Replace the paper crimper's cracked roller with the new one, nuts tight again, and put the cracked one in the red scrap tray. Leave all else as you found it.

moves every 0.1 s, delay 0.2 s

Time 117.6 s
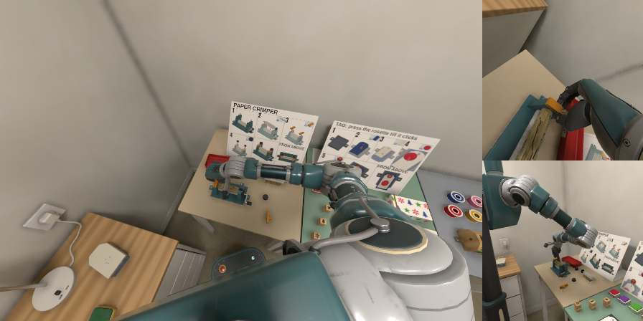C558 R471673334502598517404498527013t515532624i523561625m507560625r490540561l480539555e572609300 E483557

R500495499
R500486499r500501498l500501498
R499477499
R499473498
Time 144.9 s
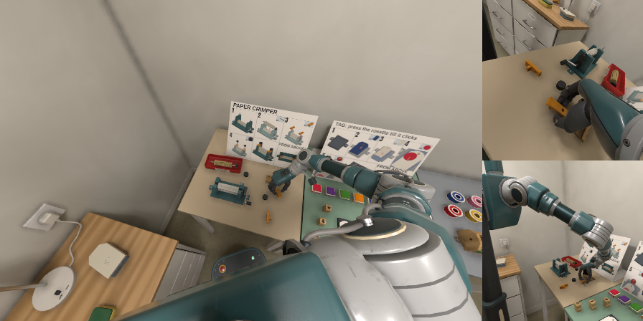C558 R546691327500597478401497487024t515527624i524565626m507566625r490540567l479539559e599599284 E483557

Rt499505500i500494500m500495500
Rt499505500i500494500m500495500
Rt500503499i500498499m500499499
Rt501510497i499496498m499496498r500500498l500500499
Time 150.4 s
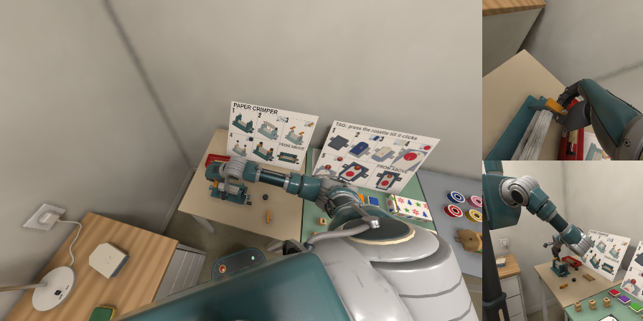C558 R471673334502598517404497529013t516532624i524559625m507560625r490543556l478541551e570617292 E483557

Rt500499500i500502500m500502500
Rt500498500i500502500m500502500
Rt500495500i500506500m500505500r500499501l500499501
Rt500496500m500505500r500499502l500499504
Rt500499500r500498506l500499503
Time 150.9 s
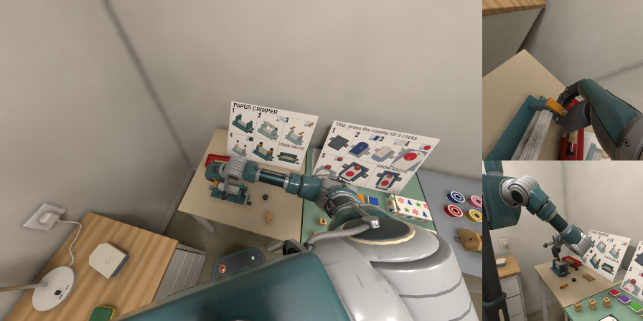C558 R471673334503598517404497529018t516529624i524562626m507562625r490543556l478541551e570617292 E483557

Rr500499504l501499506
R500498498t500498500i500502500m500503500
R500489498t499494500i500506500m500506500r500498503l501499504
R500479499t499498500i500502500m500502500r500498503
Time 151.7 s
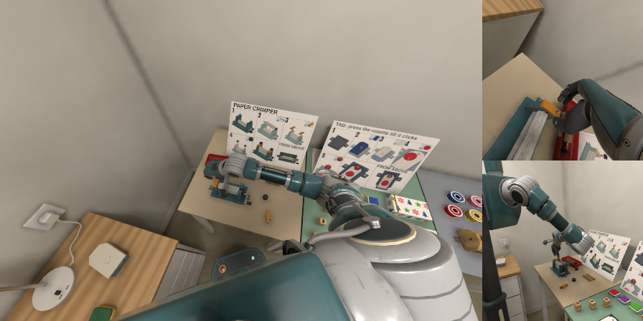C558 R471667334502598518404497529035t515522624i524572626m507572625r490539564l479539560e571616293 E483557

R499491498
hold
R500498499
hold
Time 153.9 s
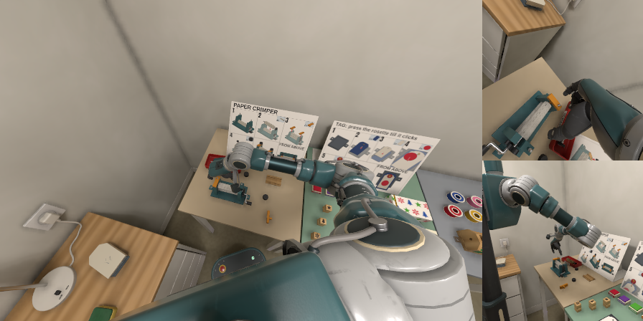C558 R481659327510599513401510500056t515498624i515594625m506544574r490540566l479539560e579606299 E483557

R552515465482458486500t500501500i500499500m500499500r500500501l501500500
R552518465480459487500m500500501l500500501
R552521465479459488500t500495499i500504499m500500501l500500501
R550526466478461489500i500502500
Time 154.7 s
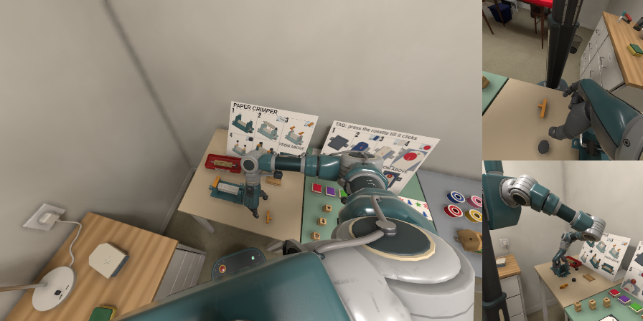C558 R523674300539592494465509407050t515502624i515591626m506544574r490540566l479539560e581600303 E483557

R503511496
hold
R500500499
hold
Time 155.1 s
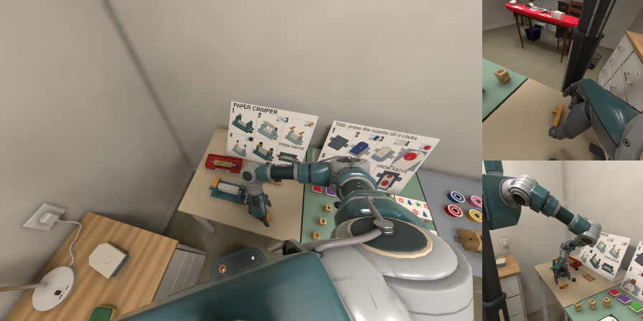C558 R530683295545589491482499402050t515502624i515591626m506544574r490540566l479539560e577604302 E483557

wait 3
R499509499t500501500
R499518499t500506500i500495500m500500499r500500499l500500499
R499522498t500502500i500499500m500500499l501500500
R499518499t500504500i500496500m500500501
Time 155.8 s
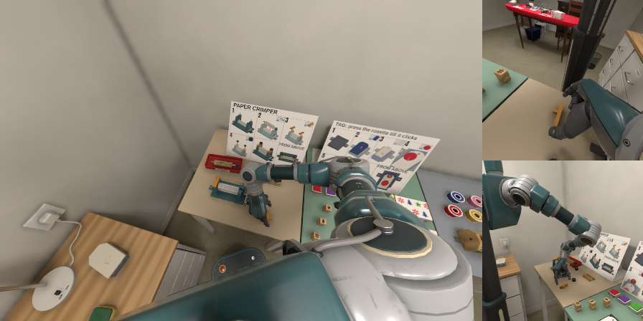C558 R530683296545589491482500402050t515502624i515591626m506544574r490540566l479539560e576605302 E483557

R500511498t500504500i500496500m500500501
hold
R500500499t500504500i500496500
Rt500504500i500496500
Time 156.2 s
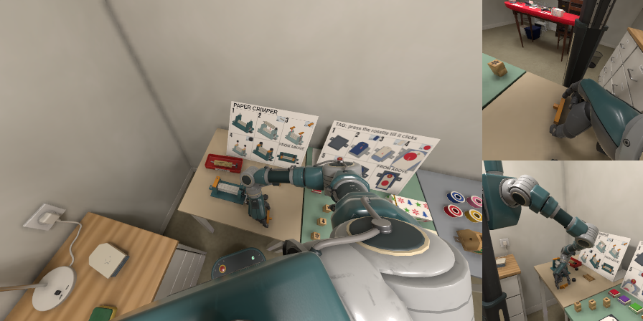C558 R530691295545589491482499402043t515507624i515586626m506544575r490540566l479539560e573608301 E483557

Ri500496500
R499500499t500503500i500496500
Rt500503500i500495500
Rm500500499
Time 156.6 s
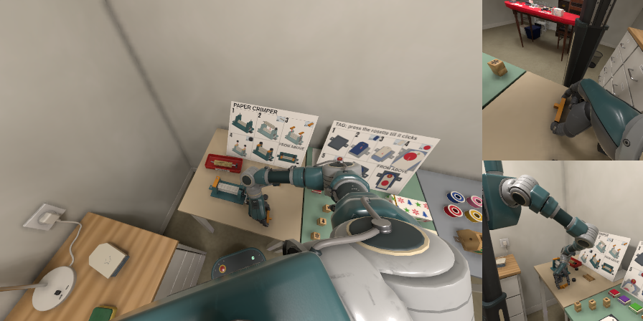C558 R530692295545589491482500402036t515512624i515582626m506544575r490540566l479539560e573608301 E483557

Rt501510499i501490499m500500497r500501498l500500498
Rt501517498i502484498r500500497
Rt501517498m500500497l500500497
Rt501519497i502482497m500500497r499500497
Rm500500497l501500498
Ri501481497m500500497r500500497l501501498
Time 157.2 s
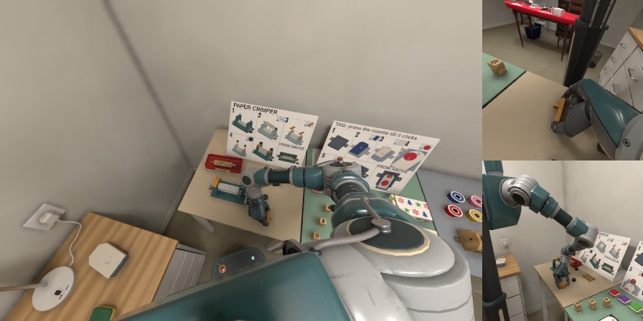C558 R530692295545589491482500402033t515514624i516579626m506544571r491540563l479539557e573608301 E483557

Rm500500497l500500498
R499496499m500500497r500501497l500500498
R499490499
R500484499m500500497r500501498l500501498
R500481499
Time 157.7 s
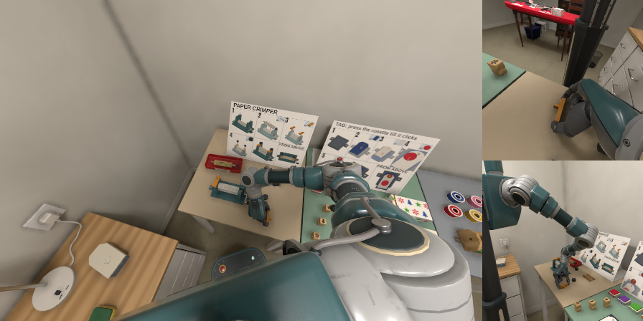C558 R530692295545589491482500402033t515514624i515579626m506544567r490540560l479540554e573608301 E483557

R501481499506504500500m500501498r500501498
R502484499517512501500
R504489499527519503500r499501499l500501499
R506494499533523505500
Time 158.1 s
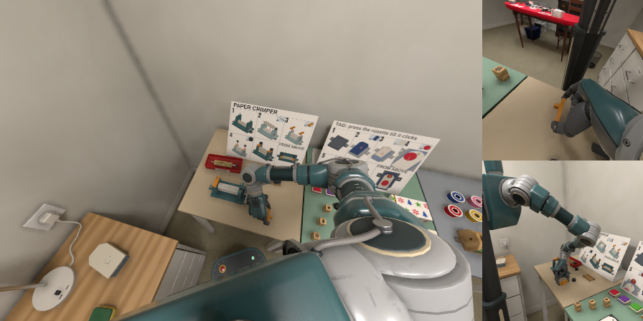C558 R530685295544589493480502402033t515514624i515579626m506544563r490541557l478541552e577605301 E483557

R506498500535525507500
R506501499535525509500
R505502499535524511500
R505502500534522513500
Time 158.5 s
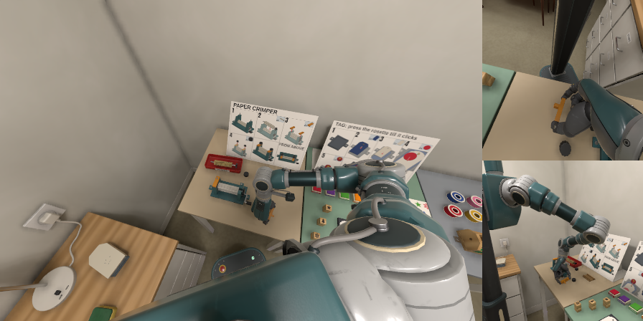C558 R532682297541589518452539421033t515514624i515579626m506545563r490542556l478542551e593597294 E483557

R504502500532520515500
R505503500529518516500
R505504499528516517500
R505505499527515517500
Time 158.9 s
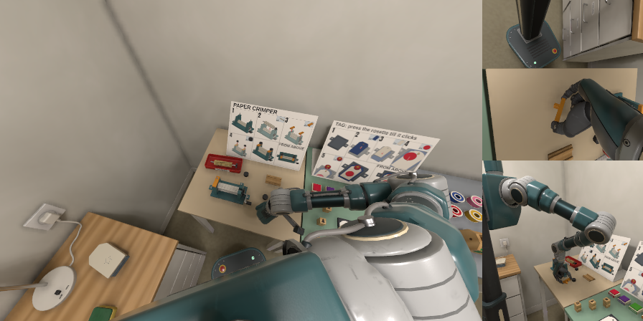C558 R534682299538581546425555464033t515514624i515579626m506545563r490542556l478542551e605592281 E483557

R505505499526514518500
R504506500526513519500e504510469
R505507500526513520500e499514470
R504508500526512521500e494520471
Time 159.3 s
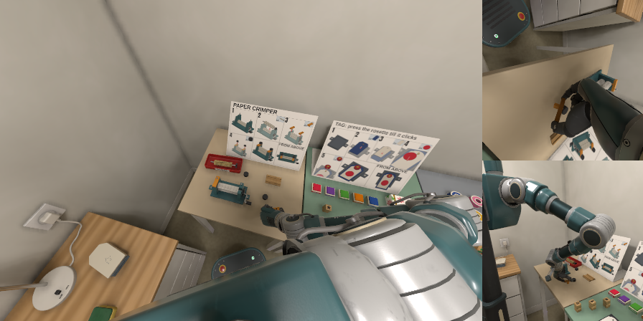C557 R536683300532568565409541501033t515514624i515579626m506545563r490542556l478542551e610593268 E483557

R504508500523510519500e491521475
R503509500519507516500
R501509500513504510500
R500510500506501505500
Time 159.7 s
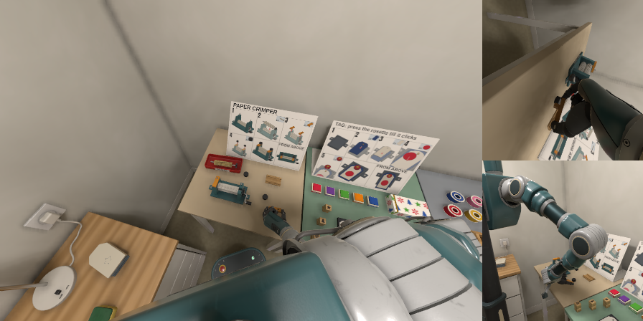C557 R538685301528552581404510526033t515514624i515579626m506545563r490542556l478542551e608600257 E483557

R499509500
R499507500
R499505500
R499503500
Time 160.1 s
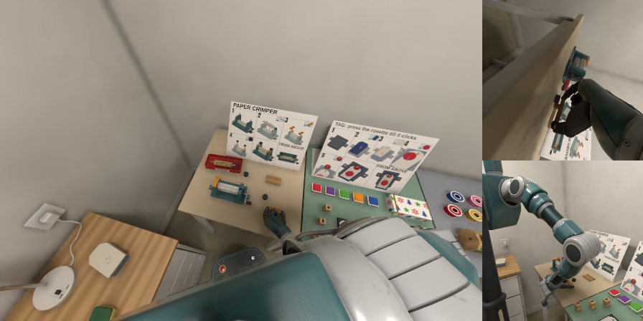C557 R538689302526545586405497530033t515514624i515579626m506545563r490542556l478542551e605605254 E483557

hold
hold
hold
hold
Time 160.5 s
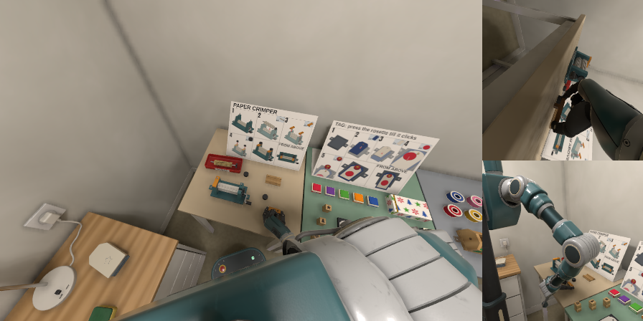C557 R538690302526545586405497530033t515514624i515579626m506545563r490542556l478542551e604606254 E483557

hold
R500500500
hold
hold
R499500500
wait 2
Rt500511499i501489499
Rt500502500i500498500
Rt500499500i500501500
Rt500499500i500501500
Rt500498500i500502500
Rt500498500i500502500
Rt500493500i500507500m500499503r500499502l500499501
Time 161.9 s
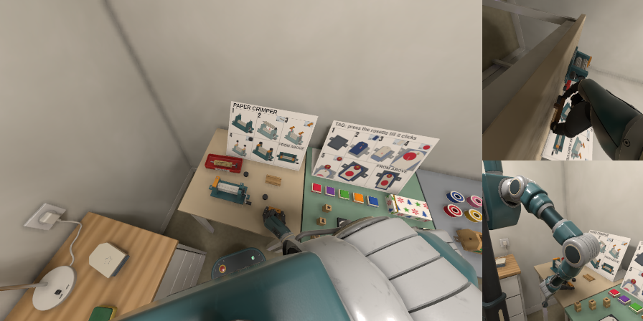C557 R538690302526545586405498530036t515512624i515581626m506545563r490542556l478542551e604606254 E483557

Rt500493500i500507500m500499507r500499504l501497503
Rt500495500m500498507l501498505
Rm500500506r500499506l501499503
R499496500t500497500i500503500m500500504l500500502
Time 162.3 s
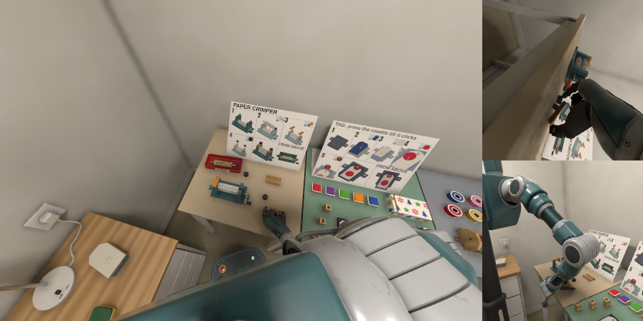C557 R538690302526545586405498530046t515505624i515588626m506543568r490541559l478539554e604606254 E483557

R499485500t500497500m500501503r500499505l500500502
R499473500t500505500i500496500r500500503l500500504
R499465500t500511500i500490500m500500501
R499462500t500511500i500490500
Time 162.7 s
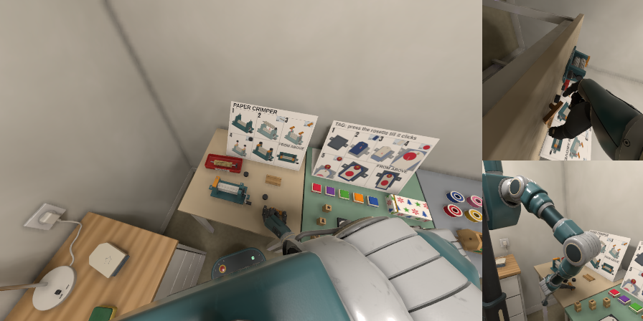C557 R538687302526545586405498530050t515502624i515591626m506543573r490540565l478539557e605605254 E483557

R499459499t500510500i500490500
R499461499t500503500i500497500r500500499l501500499
R499471500t500498500i500499500r501500500l501500500
R499482500t500502500i500498500r501500500
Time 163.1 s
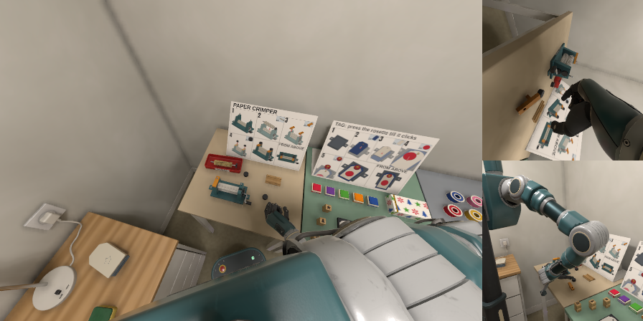C557 R538671302526545585405498530031t515515625i515578626m506543574r490540566l478539560e611596257 E483557

R499490500t500504499i500493499r500500499
Rt500501500i500498500r499500500
R499498500t500501500i500501500
hold
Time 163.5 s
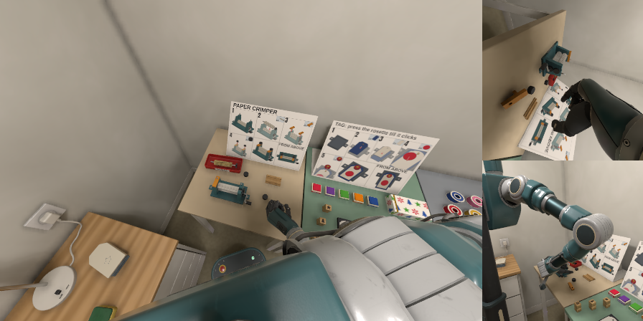C557 R538664302526545586405498530026t515517624i515574625m506543574r490540566l479539560e614590258 E483557

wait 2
Ri500501500
Rt500495501i501507501m499501508
Rt500485501i504515501m499510530
Rt500478500i507524499m499538546
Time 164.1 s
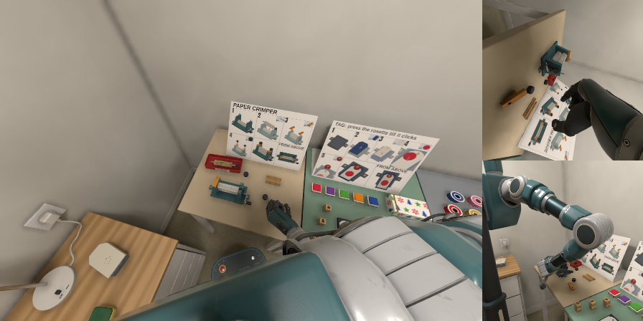C557 R538664302526545586405498530028t515517624i515577626m506543574r490540566l479539560e614590258 E483557

Rt500479498m501559538
Rt500486498i504512498m501550518
Rt500492498i502505499m501523502
Rm500508499
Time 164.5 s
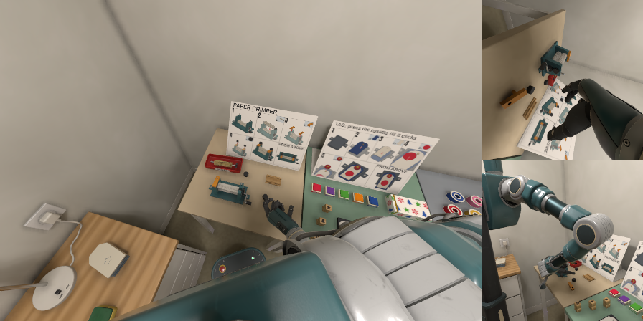C557 R538664302526545586405498530088t515493624i522602625m506591625r490540566l479539560e614590258 E483557

hold
Rm500503500
hold
hold
hold
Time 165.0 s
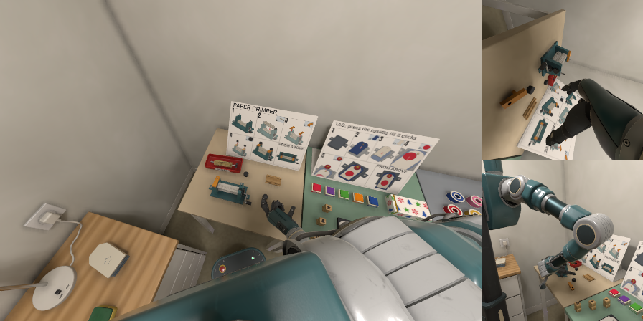C557 R538664302526545586405498530096t515488623i523606624m506606625r490540566l479539560e614590258 E483557

R500506500497504510500t500509501i500496501m500495500
R502512500493509521500t500515501i500490501m500489500
R503513501488514531500t500515501i500488500m500487500
R504510501486518536500t500513500i500489499m500487500
R504508501484521537500t500514500i500489500m500488500e500499502
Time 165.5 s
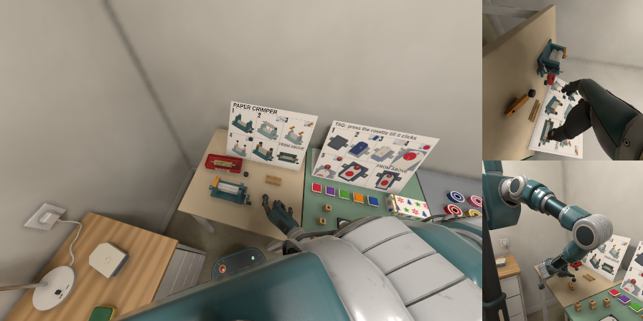C557 R539667302523554581409482538083t515499624i523597626m506598625r490540566l479539560e614590258 E483557

R504508501483524536500t500513500i501487500m500488500
R504507503481526534500t500506500i500487500m500488500
R504507502480528532500t500503500i500495500m500495500
R504507502478529529500t500502500i500496500m500495500
